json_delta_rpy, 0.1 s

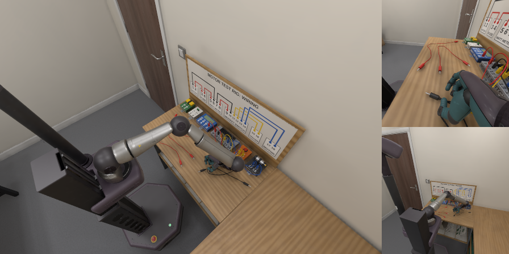R 469 -195 857, -47 15 -87, 31 95 0, 10, tips 18 29 106, 18 64 107, 7 43 74, -10 40 66, -21 39 60. Base. Camera 174 -523 1862, 33 50 -80, 78 -62 -7

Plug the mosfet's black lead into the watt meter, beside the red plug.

{"arm": {"position": {"x": -6.6, "y": 2.2, "z": -7.8}, "rotation": {"roll": 0.0, "pitch": 0.0, "yaw": -0.5}}}
